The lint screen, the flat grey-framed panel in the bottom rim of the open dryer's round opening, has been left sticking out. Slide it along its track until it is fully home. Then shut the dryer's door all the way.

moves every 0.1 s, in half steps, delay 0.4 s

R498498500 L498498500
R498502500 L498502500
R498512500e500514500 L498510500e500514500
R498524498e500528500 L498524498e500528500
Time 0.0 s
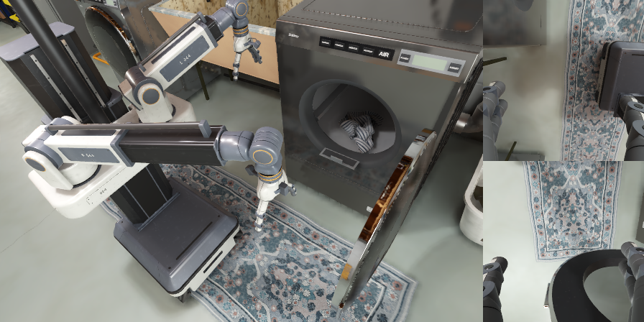C547 R492673360500600500565500576126t500425646i512574647m488574647e468615367 L476660525499600500435499424126t500575645i512426647m488426647e456605513

R498538498e500540500 L498538498e500542500
R500548498e500548500 L498548500e500548500
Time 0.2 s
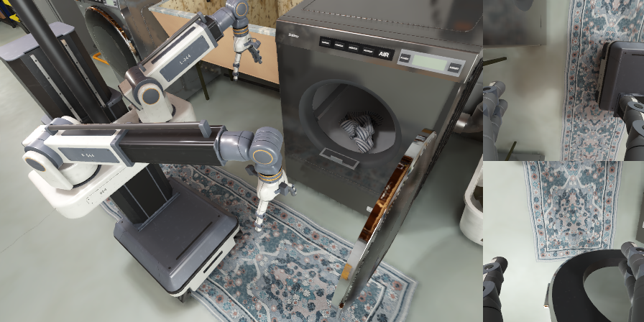C547 R492673360500600500565500576126t500425646i512574647m488574647e468615367 L476660525499600500435499424126t500575645i512426647m488426647e456605513

R500552500e500552500 L498550500e500550500
R500544500e500546500 L498544500e500546500
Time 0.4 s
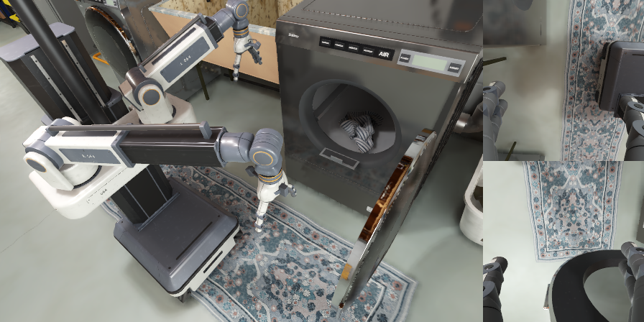C547 R492675360500600500565500576126t500425646i512574647m488574647e468616367 L476662525499600500435499424126t500575645i512426647m488426647e456606513

R498544500e498546500 L500544498e500546500
R498540500e498542500 L500540500e500542500
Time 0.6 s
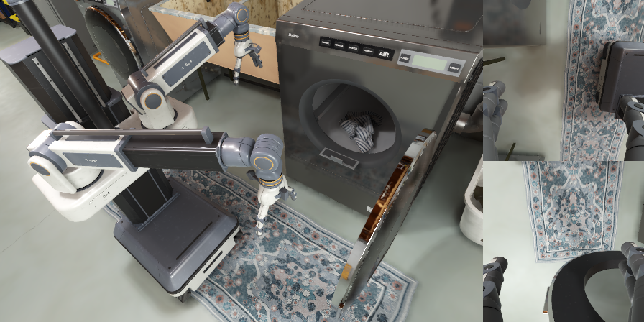C547 R492679360500600499565500576126t500425646i512574647m488574647e468620367 L476666525499600500435499424126t500575645i512426647m488426647e456610513

R498538500e498542500 L498538500e500542500
R498540500e500544500 L498542500e500544500
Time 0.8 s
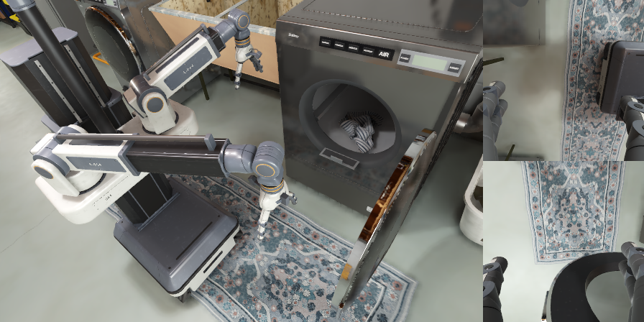C547 R492685360500600500565500576126t500425646i512574647m488574647e468625367 L476672525499600500435499424126t500575645i512426647m488426647e456616513

R498542498e500544500 L498542498e500544498
R498540498e500542500 L498538498e500542500
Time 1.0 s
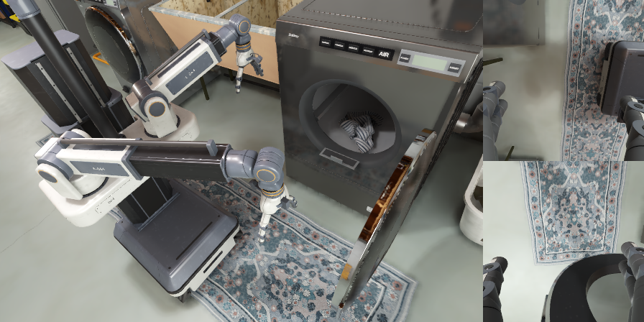C547 R492690360500600500565500576126t500425646i512574647m488574647e468630367 L476676525499600500435499424126t500575645i512426647m488426647e456620513

R498540498e500542500 L498538500e500542500
R498540500e500542500 L498540500e500544500
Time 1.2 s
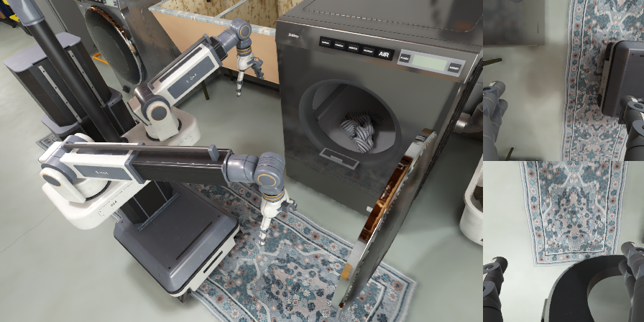C547 R492694360500600500565500576126t500425646i512574647m488574647e468634367 L476680525499600500435499424126t500575645i512426647m488426647e456625513

R500536500e500540500 L500538500e500542500
R500528500e500532500 L500528500e500534500
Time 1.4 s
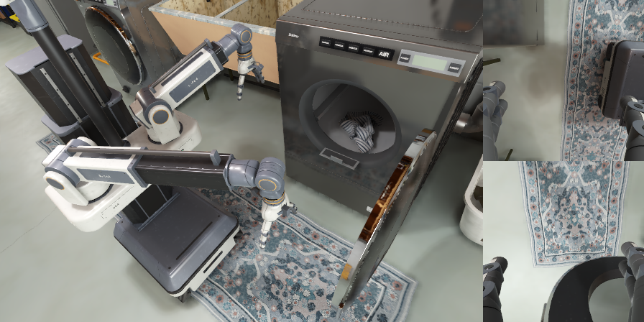C547 R492698360500600500565500576126t500425646i512574647m488574647e468639367 L476685525499600500435499424126t500575645i512426647m488426647e456629513

R500514500 L498514500
R498502500
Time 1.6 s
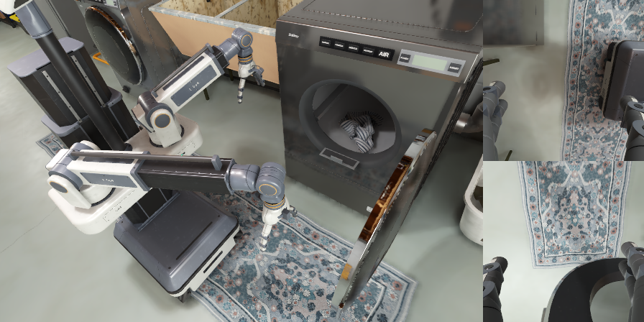C547 R492703360500600500565500576126t500425646i512574647m488574647e468643367 L476689525499600500435499424126t500575645i512426647m488426647e456633513

hold
hold
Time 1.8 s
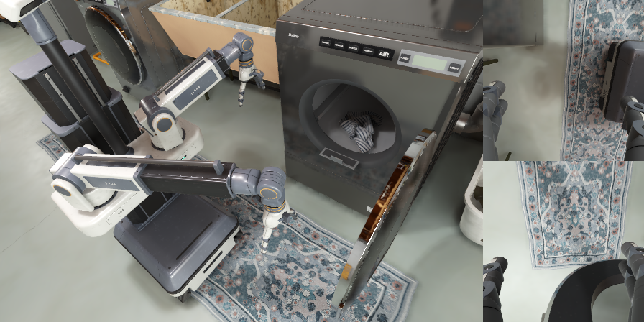C547 R492707360500600500565500576126t500425646i512574647m488574647e468648367 L476693525499600500435499424126t500575645i512426647m488426647e456638513

hold
Rt500501500i500499500m500499500 L500498498t500499500i500501500m500501500
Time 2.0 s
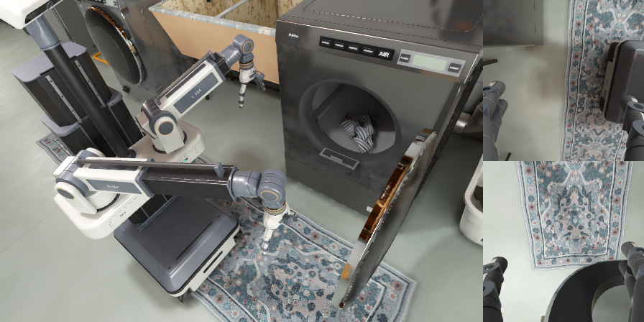C547 R492708360500600500565500576126t500425646i512574647m488574647e468650367 L476694525499600500435499424126t500575645i512426647m488426647e456640513

R499496496500498498500t500509500i500491500m500491500 L505502495500498498500t500491500i500509500m500509500
R501494492499496496500t500512500i500488500m500488500 L511506492502498498500t500488500i500512500m500512500
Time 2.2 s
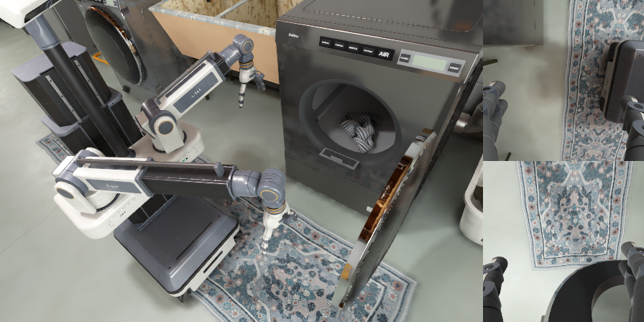C547 R492708360500600500565500576126t500425646i512574647m488574647e468650367 L476695525499600500435499424126t500575645i512426647m488426647e456640513

R504490485496494490500t500511500i500489500m500489500 L522512484503496493500t500489500i500511500m500511500
R507486479494492487500t500508499i500490499m500490499 L534520476505492491500t500491500i500511500m500511500
R509480470491488483500t500507500i500496500m500496500 L549530467504490489500t500493500i500511500m500511500
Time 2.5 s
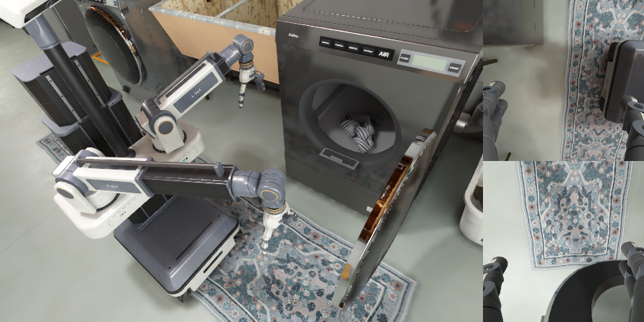C547 R492708360500600500565500576126t500425646i512573647m488573647e468650367 L476695525499600500435499424126t500575645i512426647m488426647e456640513

R514478461490486479500i500496500m500496500 L560540461506488485500t500494500i500511500m500511500
R515476455489482473500t500499500i500497500m500497500 L569546452507484481500t500494500i500511500m500511500
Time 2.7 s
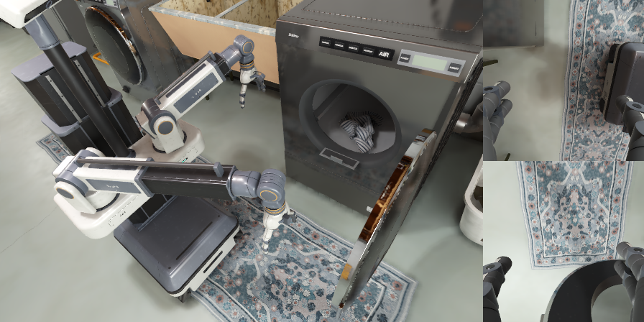C547 R492707359501600499564500577116t500433646i512566647m488566647e467650366 L477695525500600500435500424117t500568646i512434647m488434647e457641513

R518472452489480469500t500508502i500489501m500489501 L576552445509482478500t500494500i500511500m500511500
R518470450487478470500t500501500i500500499m500500499 L579556442508482476500t500493500i500511500m500511500
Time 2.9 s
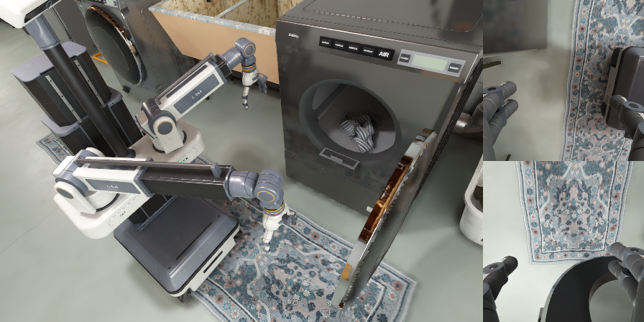C547 R493706357506600497562499578104t500438646i512560647m488560647e466649366 L481697522503600502437503422105t500562646i512440647m488440647e458642510

R520472452487478470500t500510500i500493500m500493500 L579560442508482474500t500492500i500510500m500510500
R522474452487478470500t500498498i500504499m500504499 L575562441508482474500t500491500i500505500m500505500
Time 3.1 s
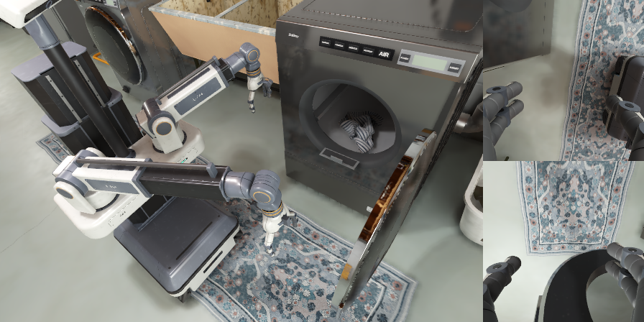C547 R495704353513599495558497581098t500442646i512558647m488558647e463647364 L487702519507600504441507420094t500558646i512447647m488447647e461646506

R523474454486478468500i500503500m500503500 L573562439509482472500t500491500i500504500m500504500
R525474455486480468500t500495499 L573564437509482472500t500491500
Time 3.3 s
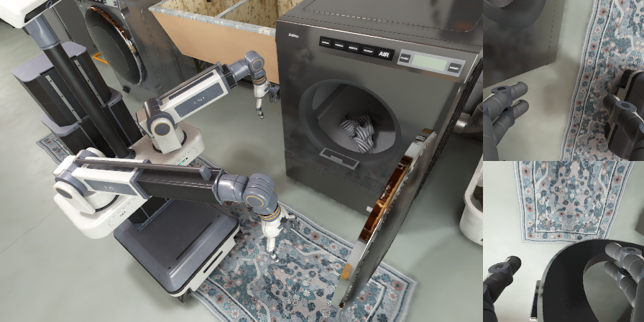C547 R497702348523597492552495585095t500442646i512554647m488554647e459646361 L495707513513599508447514417085t500554646i512453647m488453647e464650501

R525476457486480468500t500498500 L573564437509482472500t500500499i500504499m500504499
R528478459487478470500 L571568437509482470500t500491499i500510499m500510499
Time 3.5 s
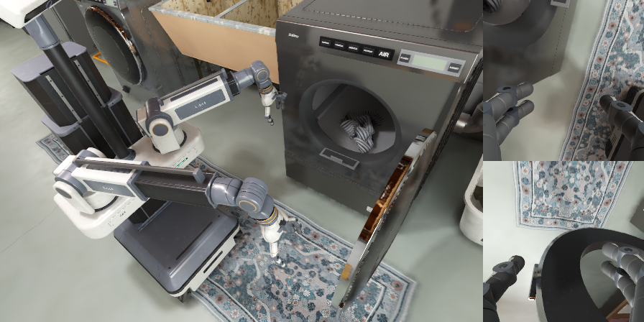C547 R499699343534594490544494590089t500446647i512552647m488552647e456646358 L503713508521597512453520414074t500550646i512459647m488459647e467656494

R526480461487478470500 L566570436509482468500t500497500i500502500m500502500
R529482465489478469500 L564572436509480468500t500489499i500505500m500505500
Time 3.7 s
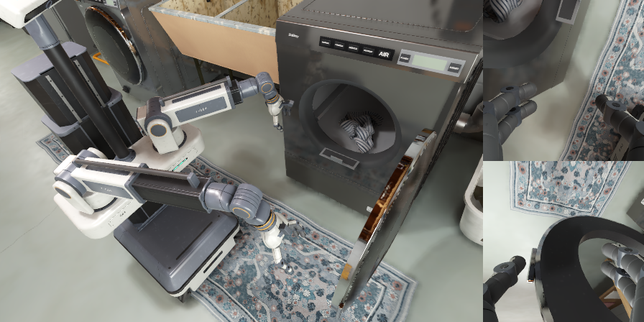C547 R502696338544589489536494593090t500446645i512553647m488553647e452646355 L511720502528594516461527412067t500545646i512461647m488461647e469662487

R531482468488478467500 L564572436511480468500t500501500i500495500m500495500
R535484470488478467500 L562574435511482468500
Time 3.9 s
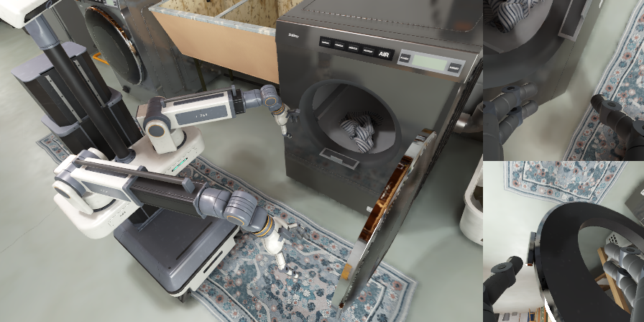C547 R505694334555583488529494596094t500444645i512555647m488555647e449647352 L519727496536591522470533411061t500541646i512463647m488463647e472669480

R536484472486478468500 L558576433510482466500
R538488475487478470500 L556578436508482466500
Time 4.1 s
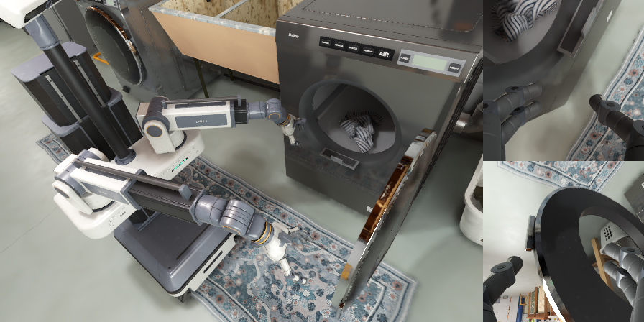C547 R508692330564576489521496598094t500443645i512555647m488555647e447649348 L526734489544586527479539410053t500537645i512468646m488468646e475678473

R539490481489478469500 L552578438508482466500
R538492483489480471500 L547572443509484468500
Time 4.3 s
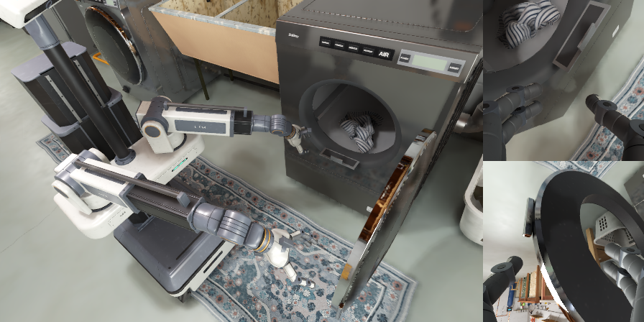C547 R512690327572569492512498599094t500443645i512555647m488555647e446651344 L533741483550579534490545411049t500534645i512468646m488468646e478687465

R534494488490482475500 L540564451509486470500
R529494493492486479500 L532550460506488477500
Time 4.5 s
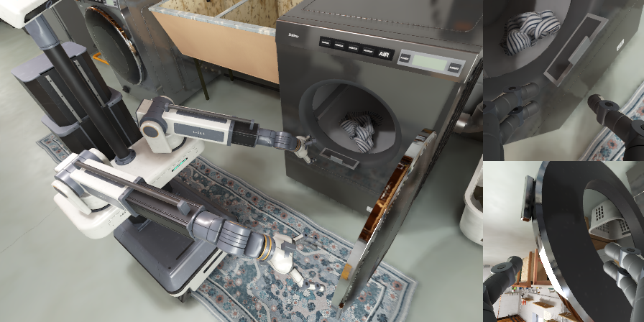C547 R516689324580560495505502600094t500443645i512555647m488555647e446654339 L539749477557572541501549413057t500537645i512464646m488464646e481697456

R524496496493488485500 L523538470505490481500
R516496497496492489500 L515524479504494487500
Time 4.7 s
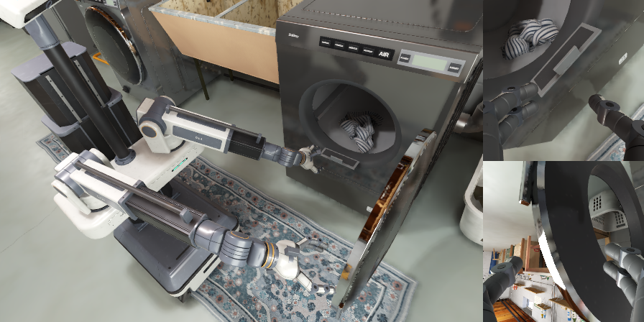C547 R520687322586551499497506600094t500443645i512555647m488555647e447658335 L545757470562563546512551415058t500538645i512463646m488463646e485708448

R510496498497494492500 L508516488503496491500
L503506495
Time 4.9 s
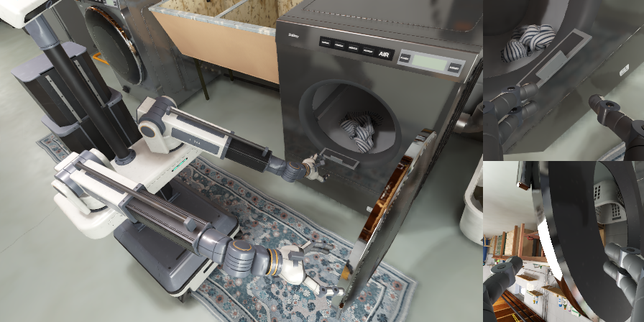C547 R524687321590544503492510599094t500443645i512555647m488555647e448661332 L549764465566555552522552417058t500538645i512463646m488463646e488719440

hold
hold
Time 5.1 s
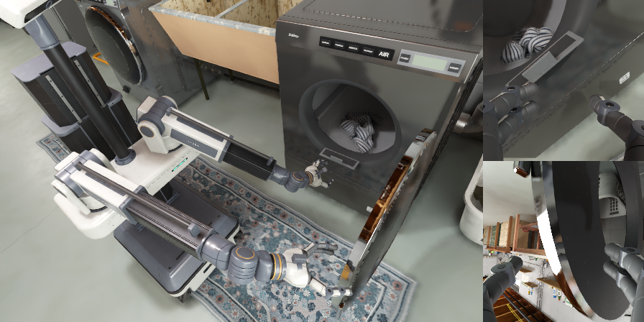C547 R527687320592539506488513598094t500443645i512555647m488555647e450664330 L552768462567549555528552419058t500538645i512463646m488463646e491726436

hold
hold
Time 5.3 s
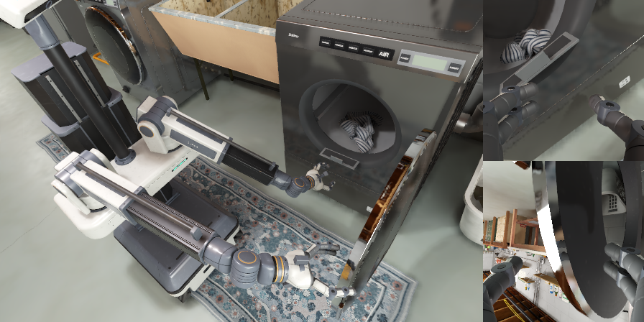C547 R528687320593536508486514598094t500443645i512555647m488555647e450665329 L553770461568546557531552420058t500538645i512463646m488463646e492729433

R498496502
R498494502 L498492502
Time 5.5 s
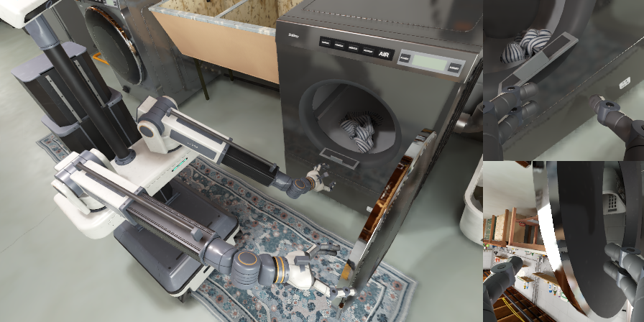C547 R529687320593536508486515598094t500443645i512555647m488555647e451665329 L553771460568546557532552421058t500538645i512463646m488463646e492730433

hold
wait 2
L507500507
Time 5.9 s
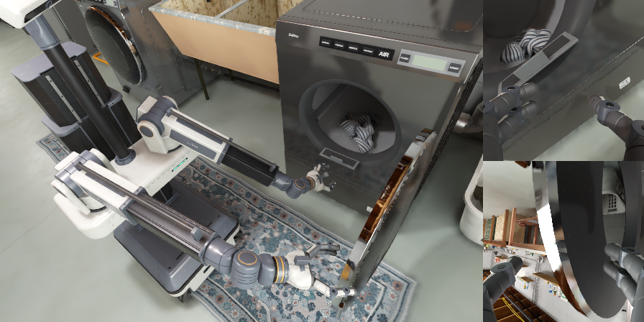C547 R529687320593536508486515598094t500443645i512555647m488555647e451665329 L553771460568546557532552420058t500538645i512463646m488463646e492730433

L515504516
L527508530
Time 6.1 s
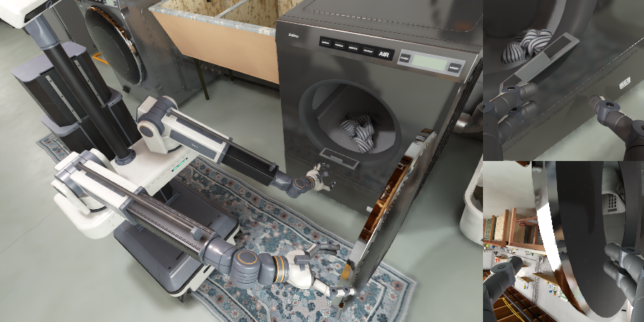C547 R529686320593536508486515598094t500443645i512555647m488555647e451665329 L553770461568546557532552420058t500538645i512463646m488463646e492729433

L535510539
L537508538
L532502535
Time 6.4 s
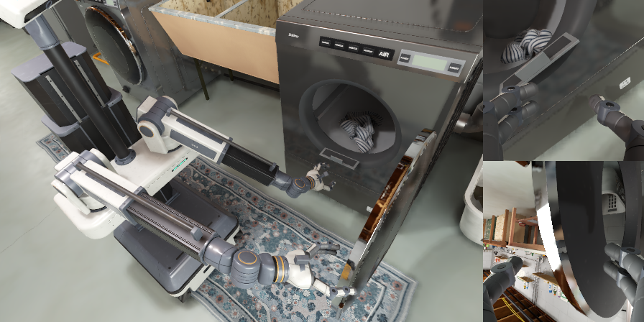C547 R529686320593536508486515598094t500443645i512555647m488555647e451665329 L554770461568546557532552420058t500538645i512463646m488463646e492729434

L528498532
L523496531
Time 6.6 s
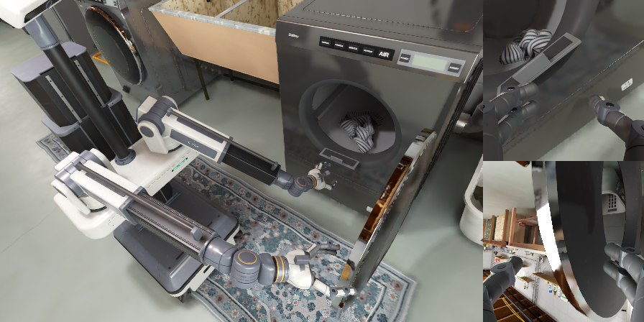C547 R529686320593536508486515598094t500443645i512555647m488555647e451665329 L556771463568546557532552421058t500538645i512463646m488463646e495730436

L523496531
L526496532i500499501
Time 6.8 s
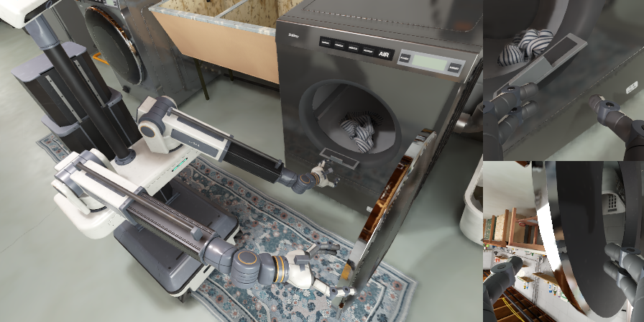C547 R529686320593536508486515598094t500443645i512555647m488555647e451665329 L560773468568546557532552421058t500538645i512463646m488463646e498732439

L527498530i500498501
L523498529
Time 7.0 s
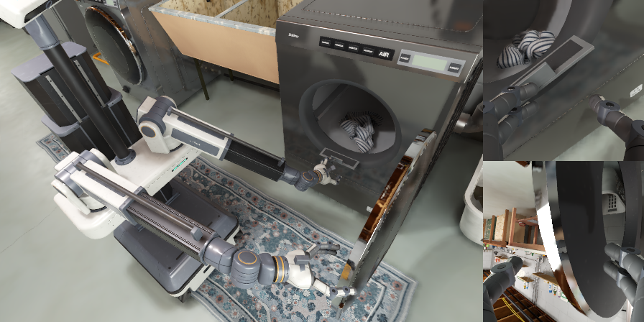C547 R529686320593536508486515598094t500443645i512555647m488555647e451665329 L563773471568546557532552420058t500538645i512463646m488463646e501732442

L520498525i500497501
L516498522
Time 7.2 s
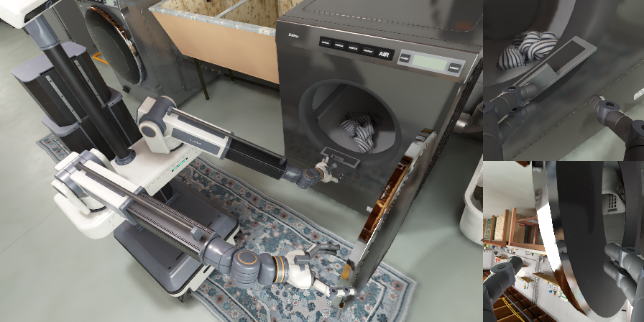C547 R528686320593536508486515598094t500443645i512555647m488555647e451665329 L565773473568546557532552421057t500538645i512465646m488463646e503732444

L513498518
L511496516i500497501
